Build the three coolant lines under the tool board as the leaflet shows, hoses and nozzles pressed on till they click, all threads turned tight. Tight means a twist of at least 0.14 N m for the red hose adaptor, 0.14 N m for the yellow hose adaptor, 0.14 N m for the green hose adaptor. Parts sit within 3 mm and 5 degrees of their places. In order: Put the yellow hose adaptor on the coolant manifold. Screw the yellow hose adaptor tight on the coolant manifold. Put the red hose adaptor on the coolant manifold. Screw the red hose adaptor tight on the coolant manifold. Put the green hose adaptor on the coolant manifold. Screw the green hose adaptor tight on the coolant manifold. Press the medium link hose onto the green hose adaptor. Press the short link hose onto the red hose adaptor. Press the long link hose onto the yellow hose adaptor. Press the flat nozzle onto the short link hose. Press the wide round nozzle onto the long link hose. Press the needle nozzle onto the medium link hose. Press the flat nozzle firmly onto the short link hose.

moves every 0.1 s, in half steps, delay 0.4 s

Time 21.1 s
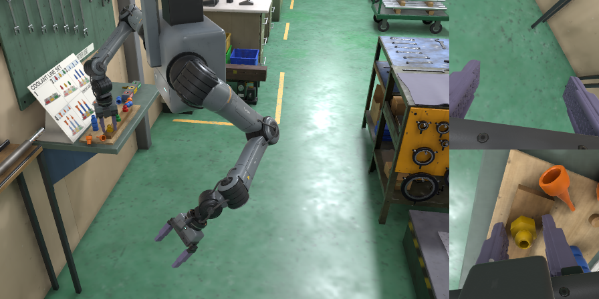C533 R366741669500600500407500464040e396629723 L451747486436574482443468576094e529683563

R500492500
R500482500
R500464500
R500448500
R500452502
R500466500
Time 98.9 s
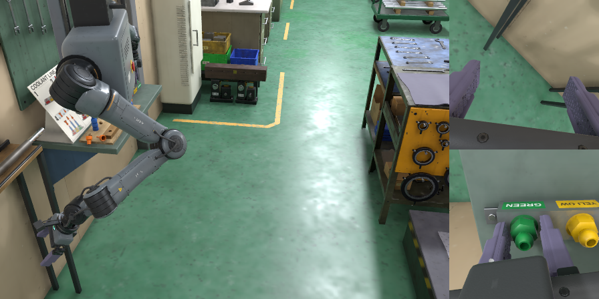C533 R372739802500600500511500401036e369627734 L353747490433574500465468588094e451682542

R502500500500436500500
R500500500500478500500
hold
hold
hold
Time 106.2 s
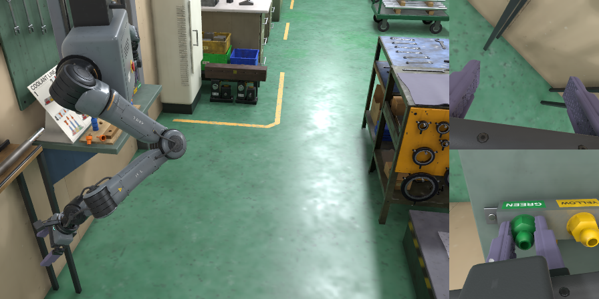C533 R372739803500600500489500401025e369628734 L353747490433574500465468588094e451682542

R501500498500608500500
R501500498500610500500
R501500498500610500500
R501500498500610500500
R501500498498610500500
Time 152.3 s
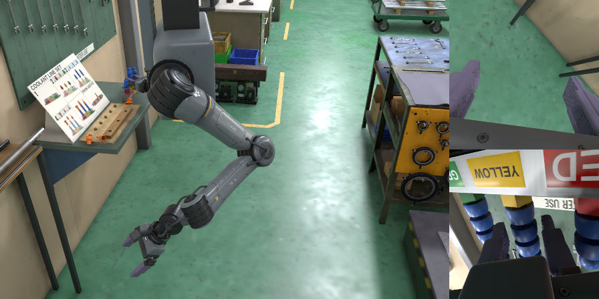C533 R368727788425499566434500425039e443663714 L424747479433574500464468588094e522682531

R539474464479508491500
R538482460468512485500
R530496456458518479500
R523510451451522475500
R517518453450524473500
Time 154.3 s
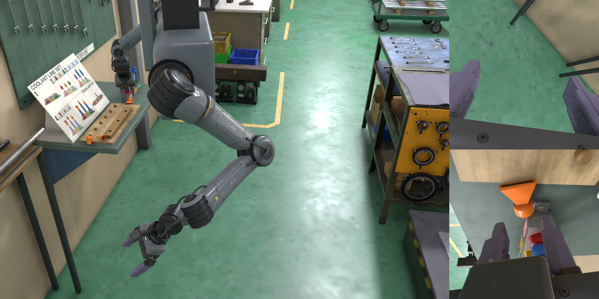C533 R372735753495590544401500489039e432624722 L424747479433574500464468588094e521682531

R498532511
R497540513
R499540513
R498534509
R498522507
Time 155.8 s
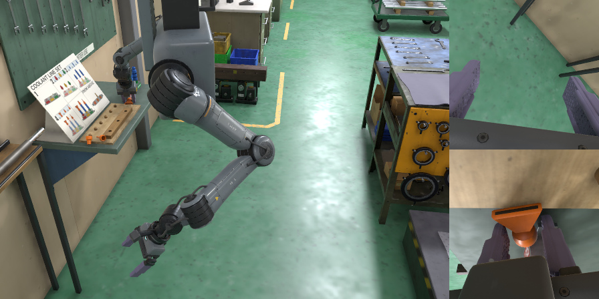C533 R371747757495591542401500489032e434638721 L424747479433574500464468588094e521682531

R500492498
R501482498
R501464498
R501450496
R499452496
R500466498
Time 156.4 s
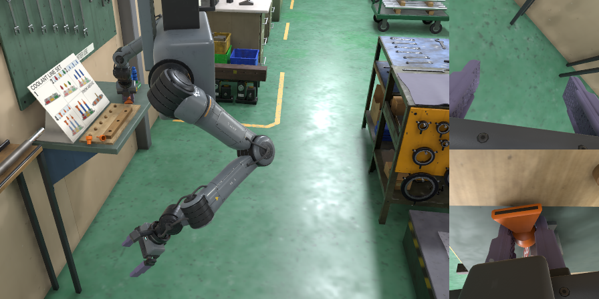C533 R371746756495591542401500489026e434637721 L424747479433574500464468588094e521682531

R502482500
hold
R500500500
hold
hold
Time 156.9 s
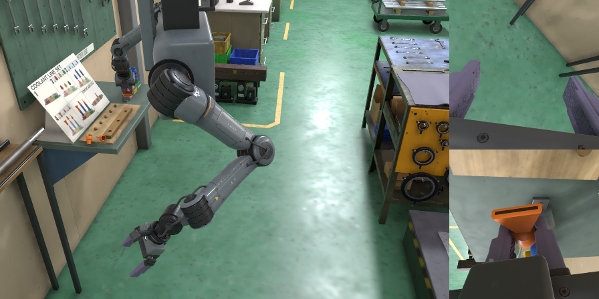C533 R371735756495591542401500489026e432625722 L424747479433574500464468588094e521682531

hold
R499492502500506508500
R495482505496514519500
R492466510490526535500
R492456516485540547500
R493448520477550559500
R491448521471554565500
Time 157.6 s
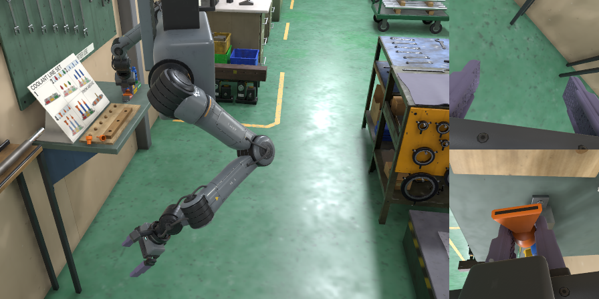C533 R371734756494590542400497491026e432622722 L424747479433574500464468588094e521682531

R491452521465554566500
R491460521460552565500
R491468521454550563500
R489474521447548562500
R489482521442544559500
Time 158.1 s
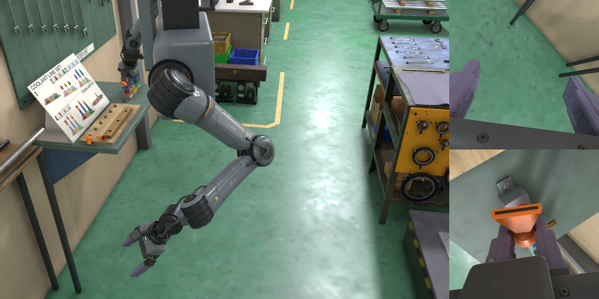C533 R369722760466587535417455533026e435601719 L424747479433574500464468588094e521682531

R491488521438540556500
R492498518437534553500
R494508516441528545500
R495518512453520534500
R494522508467514525500
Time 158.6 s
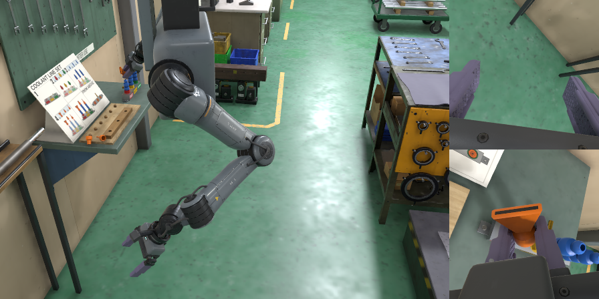C533 R366713766432570522478452585026e445603721 L424747479433574500464468588094e521682531

R495520505481508513500
R499516502
hold
hold
hold
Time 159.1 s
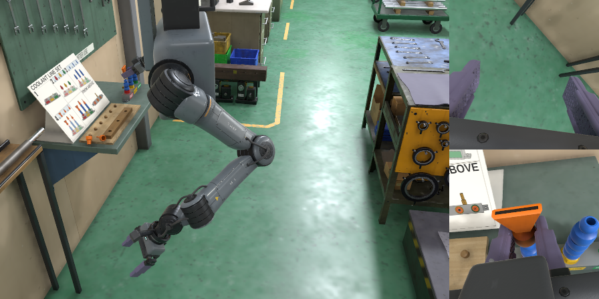C533 R365716770413549511511497599026e443621723 L424747479433574500464468588094e521682531

R500504500
R502508500500498498500
R502514500
R500518500500498498500
R500516500
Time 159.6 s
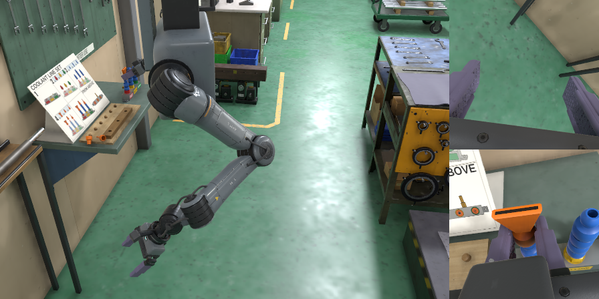C533 R365718771413548511512500599026e442624723 L424747479433574500464468588094e521682531

R500514500
R500510500
R500508500500500498500
R500508500
hold
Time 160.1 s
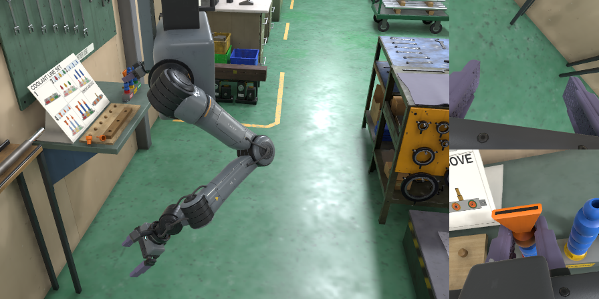C533 R365722771413549509511500599026e440628723 L424747479433574500464468588094e521682531

hold
R502512500
R501520498499500496500
R503526495499500494500
R504530493498500492500
R504526491
hold
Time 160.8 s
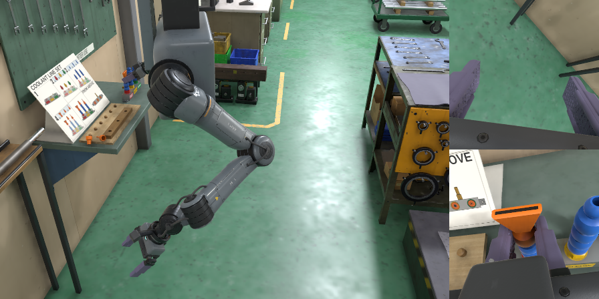C533 R365723771413548509510501599026e440629723 L424747479433574500464468588094e521682531

hold
hold
R501510498500500498500
R500498502500502500500
R500496502
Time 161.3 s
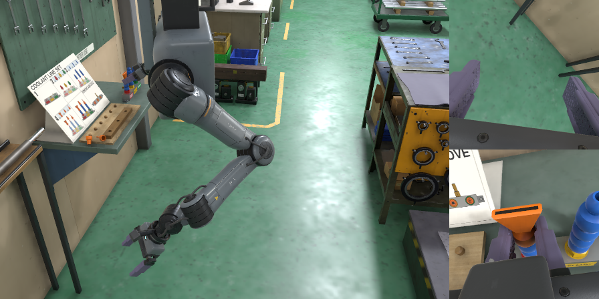C533 R365724771413549508510501599026e439630723 L423747479433574500464468588094e521682531

R499496502
R499496502500500502500
hold
hold
hold
R500496502502500500513
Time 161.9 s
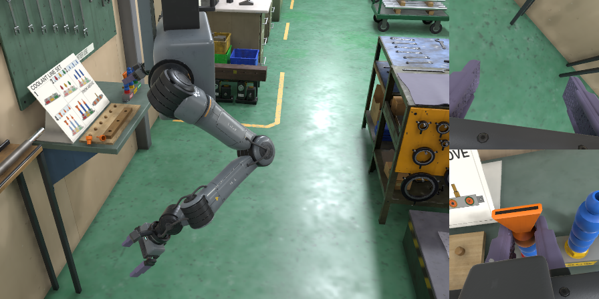C533 R365724771414550509511501599026e440629723 L424747479433574500464468588094e521682531

hold
R499496502500500502500
hold
hold
hold
R503502497
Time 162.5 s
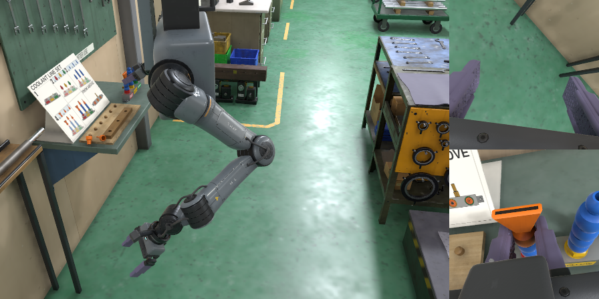C533 R365724771414550509511500599026e440629723 L424747479433574500464468588094e521682531

R508498498
R512492499
R522478497
R531466492500500500531
R537464483
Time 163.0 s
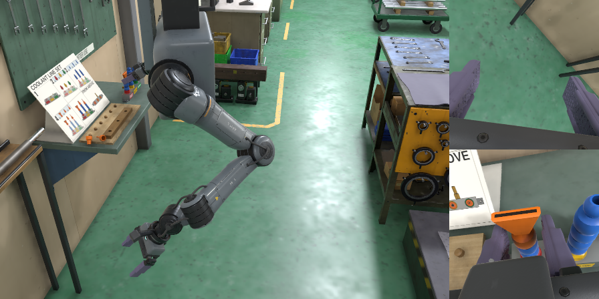C533 R365723771413549509511500599039e440629723 L424747479433574500464468588094e521682531

R542468469
R545486448
R549508430500498498500
R552532417499498494500
R552550409496498493500
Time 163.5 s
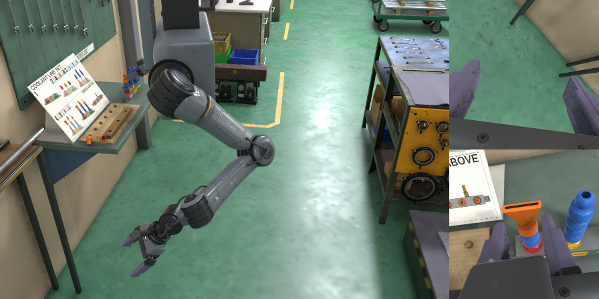C533 R373716768413549510511500599052e445617723 L424747479433574500464468588094e521682531

R552562409495496489500
R552566411497496486500
R551572413496496484500
R549576416496496484500
R548578418496496484500
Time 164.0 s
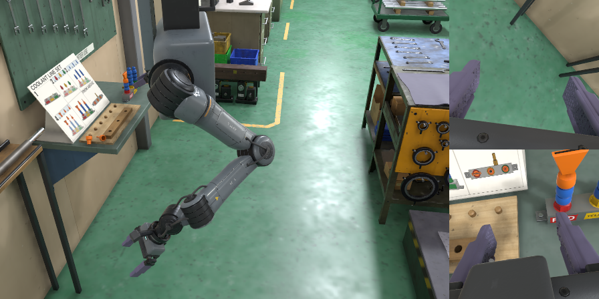C533 R386721749415552509510501599070e446614723 L424747479433574500464468588094e521682531

R546582419496496484500
R547584423497496486500
R544584426497496486500
R538578435497496486500
R532568447498498490500
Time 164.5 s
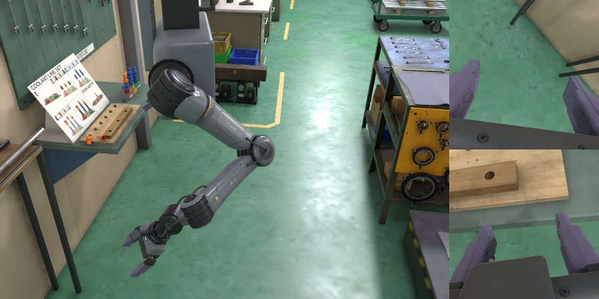C533 R400741725423564504507503600070e443624723 L424747479433574500464468588094e521682531

R524548465499500494500
R513530478499500494500
R506514490
hold
R500500500
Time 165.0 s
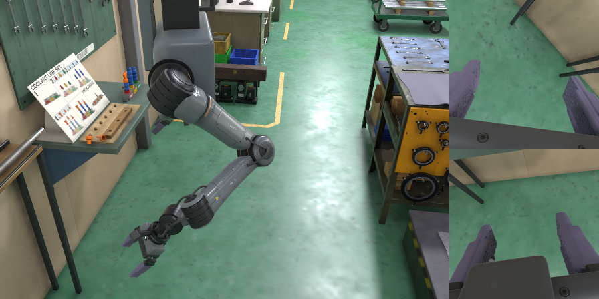C533 R411763706431572499504505600070e439643721 L424747479433574500464468588094e521682531

hold
hold
B500500495
B500499485
B499498475
B498498466
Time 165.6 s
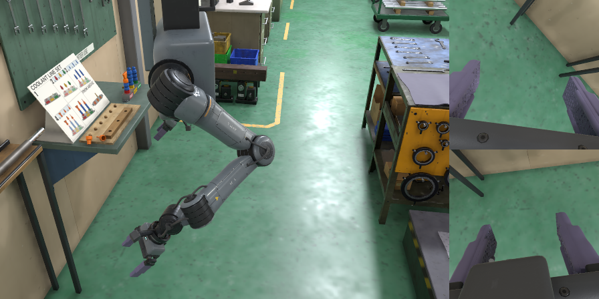C533 R413767703433574499504505600070e439647720 L424747479433574500464468588094e521682531

B497497457
B497496448
B497496441
B496496435
B496496430
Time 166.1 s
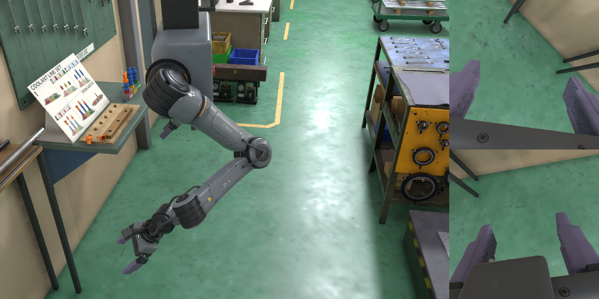C533 R422767707433574504511505599070e449647722 L417747483433574505471468590094e518682528

B495496426
B495495424
B496495423
B496495423
B495496424
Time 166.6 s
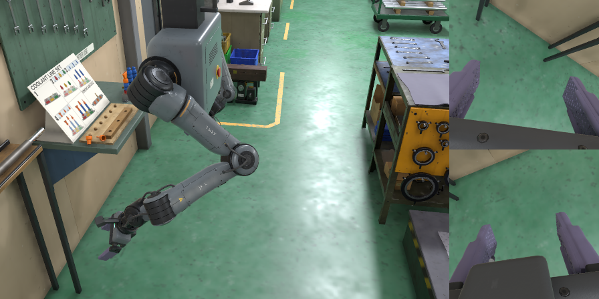C533 R456767715436574519534506594070e486647724 L398747499436575520493468595094e507682519

B495496427
B496496432
B497496438
B497496444
B497497451
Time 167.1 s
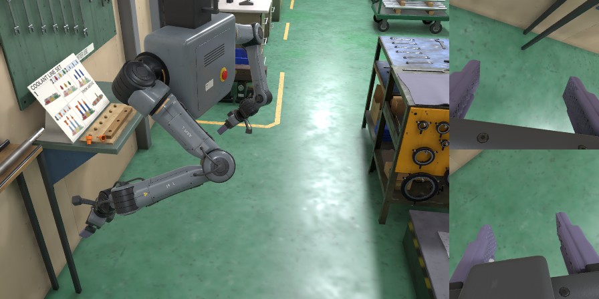C533 R499767715444574537561506579070e530647714 L380747525445574538521468592094e490682512

B498497460
B498498469
B499499479
B499499489
B500499493
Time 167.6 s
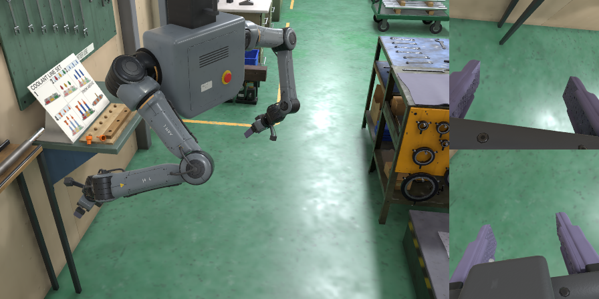C533 R532767705455574549577506563070e562647697 L372747548456575550542468585094e476682510

B500499486
B501498472
B501496457
B500495445
B500495437
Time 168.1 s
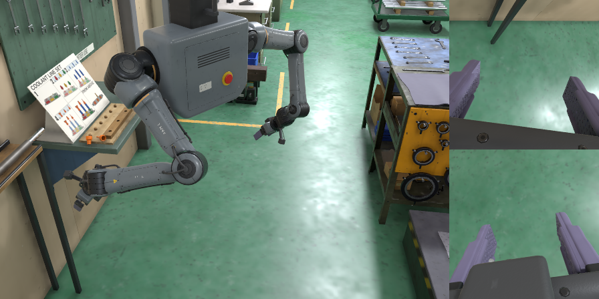C533 R542767700458574553582506557070e571647690 L370747556459575553548468582094e471682510

B501494433
B501494432
B501494433
B501495439
B501495449
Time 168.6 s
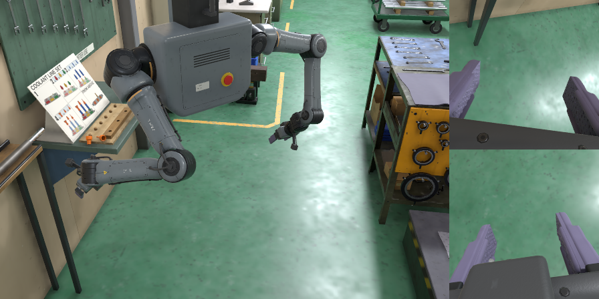C533 R563767688468574559591505542070e589647673 L368747576469574559562468572094e459682513

B500496461
B500498474
B500499489
B500500498
B500500499
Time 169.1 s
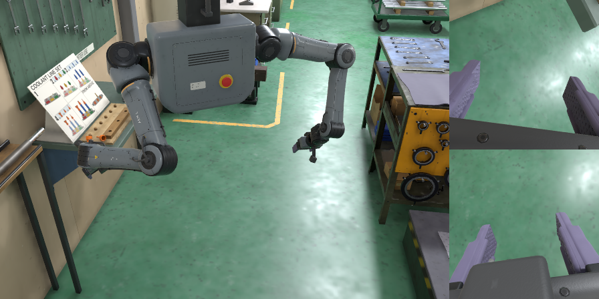C533 R587767666483574565598506519070e610647645 L372747604484575565577468555094e445682521

B500500497
B500500494
B500499492
B500499491
B500499490
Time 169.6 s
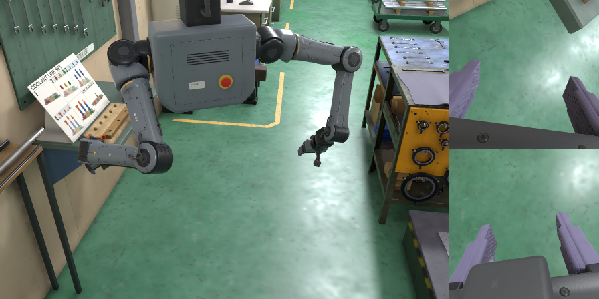C533 R591767661487574566599506514070e613647638 L373747610488574566580468551094e442682523

B500499489
B501499488
B501499486
B500499485
B500499485
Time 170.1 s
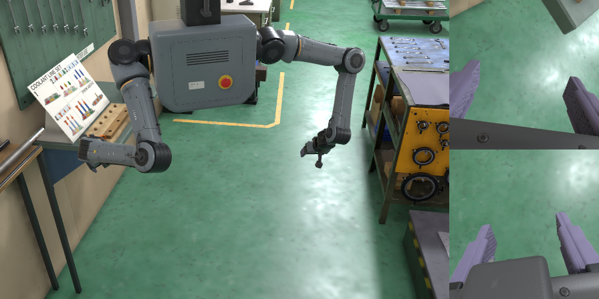C533 R594767657489574566599505511070e615647634 L374747613490574566582468548094e441682524

B500498484
B500498483
B500499483
B500499484
B500498483
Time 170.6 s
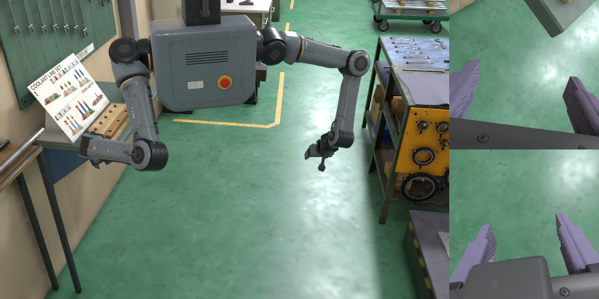C533 R598767651492574567600505506070e618647627 L376747619493575566584468544094e438682526

B501498483
B501499484
B500499484
B500499484
B500499485
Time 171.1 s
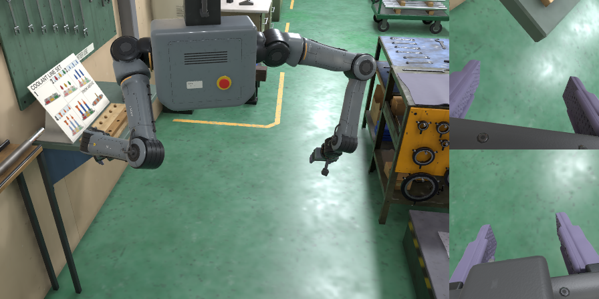C533 R603767643497574567600506499070e621647618 L379747625498575567587468538094e435682529

B500498487
B500498488
B500499488
B500500490
B500500491
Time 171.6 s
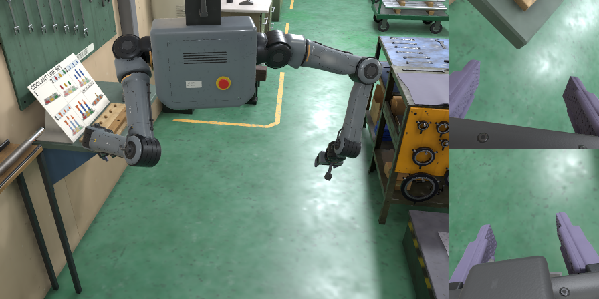C533 R607767636501574567600505493070e623647609 L383747632502575567589468533094e432682533

B501499493
B501499494
B500500496
B500500498
hold
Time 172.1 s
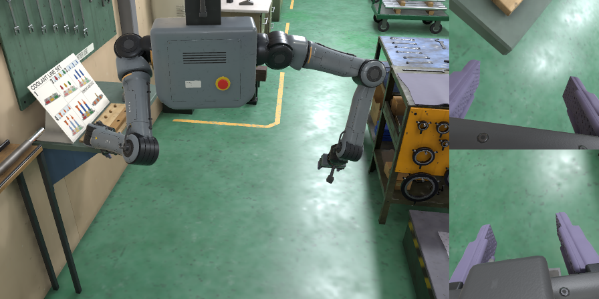C533 R609767631504574567599506488070e624647603 L385747636505574567590468529094e430682535

B500500499
B500500497
B500499496
B500499495
B500500493
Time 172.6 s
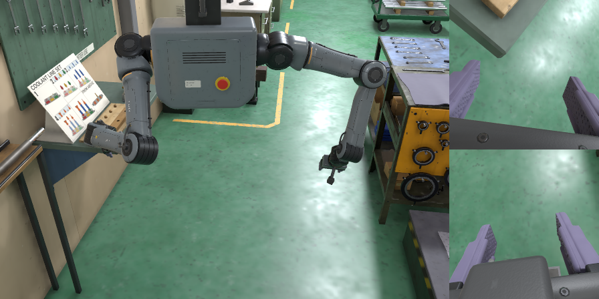C533 R610767629505574567599506487070e625647602 L386747638505574566591468528094e430682536

B500500492
B500499492
B500499493
B500499493
B500499493
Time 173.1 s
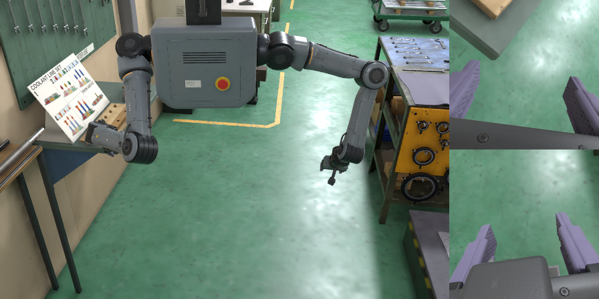C533 R611767627506574567599505485070e625647599 L387747639507574566591468526094e429682537

B500500494
B500500495
B500500497
B500500498
hold
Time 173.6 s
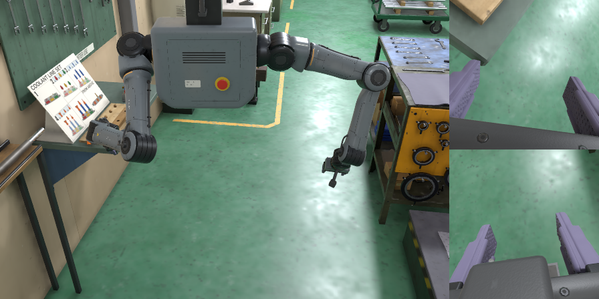C533 R612767623508574567598505483070e626647595 L389747642509574566592468524094e428682538

hold
hold
L500500502500500500500
hold
hold
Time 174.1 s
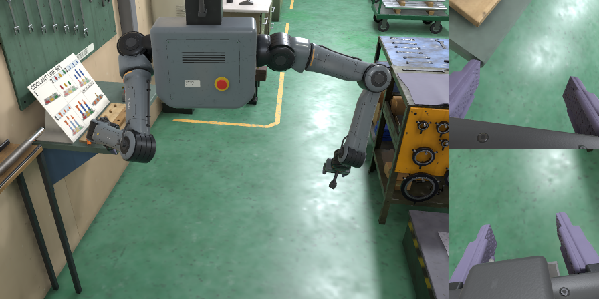C533 R613767622508574567598505481070e626647593 L389747643509575566592469523094e427682539

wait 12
L499490496
L500480492500498498460
L499470488500488490460
L497462486501476477460
L493460489501460461500
L488462495499446447460
L484470502499438436465
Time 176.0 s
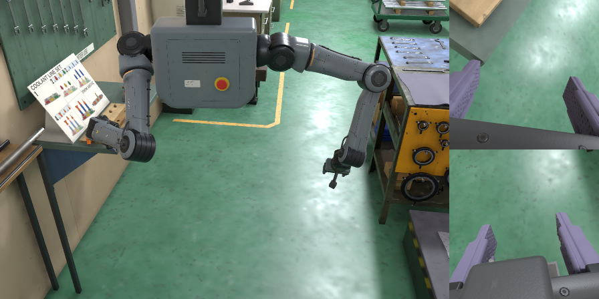C533 R613767622508574567598505481070e626647593 L389744642509575566591467525094e427681538

L477478508497432431500e490514511
L467484510498430426500e485518514
L461486509498432424500e475518514
L453490509496434423500
L445494511496434423500
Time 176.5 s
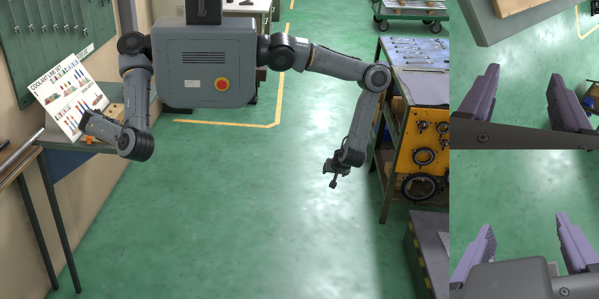C533 R613767622508574567598506481070e626647593 L386734640511571570546434560054e427678535

L439498513496434423500
L432500515495436421500
L423504515497438418500
L417506516495440421500e434510524
L421508515495446427500e433504522
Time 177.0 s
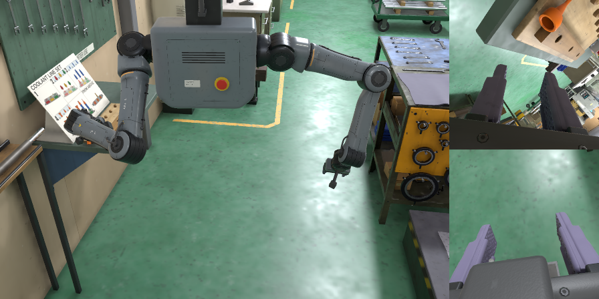C533 R613767622508574567598506481070e626647593 L371731643513564576443442558040e416685541

L429508513495454437500e445508528
L447508511497468455500e457500517
L467506508497482472500e466488502
L484504502499490486500e481490498
hold
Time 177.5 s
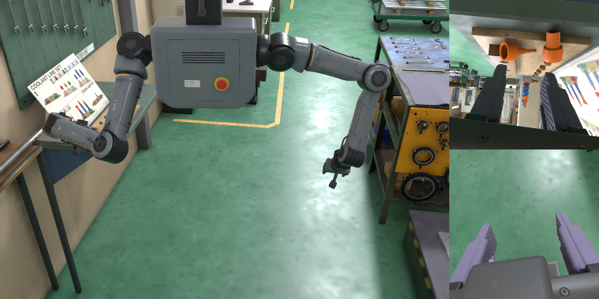C533 R613767622508574566598506481070e626647593 L352733647514558581402498518040e402687547

hold
hold
L501508504498502500497
L501516512498504500500
L503524522498506500500
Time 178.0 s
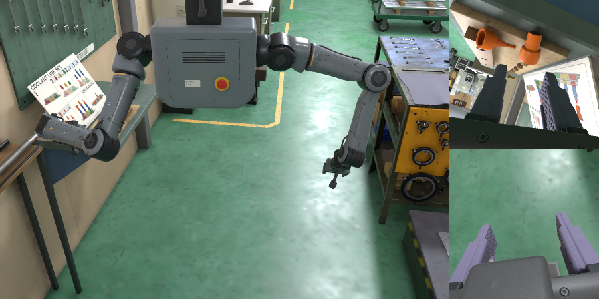C533 R613767622508574567598505481070e626647593 L345734649514556582402517505040e395686549

L504530526496506501500
L504530524496504501500
L502526518498502500500
L502518510
L501510506
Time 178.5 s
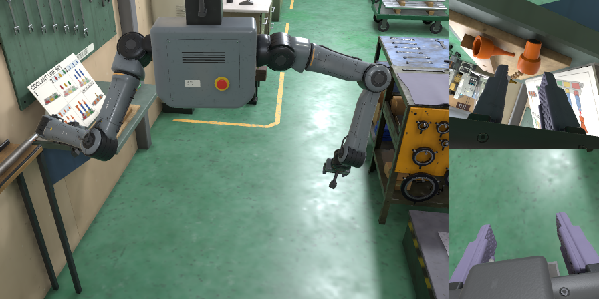C533 R613767622508574567598505481070e626647593 L346738652517557580402517508037e392687551

L500504502
L500502500
L500500500500500500464
hold
L500500500
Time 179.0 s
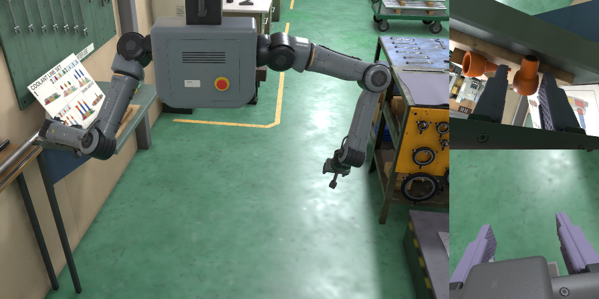C533 R613767622508574567598505481070e626647593 L347743656518558579402517509037e390689555

hold
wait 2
L500498498
L499492496
L499484494
L498466492
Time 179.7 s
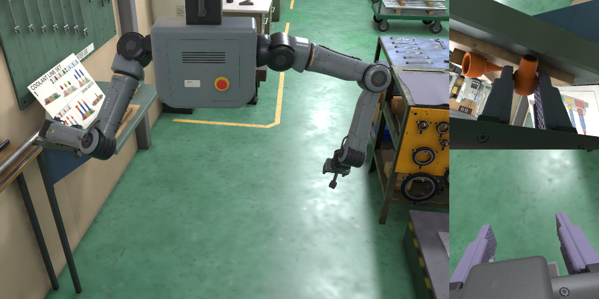C533 R613767622508574567598505481070e626647593 L347743656518558580402517510026e390689555

L498452490
L499454494
L501466498
L500480502
hold
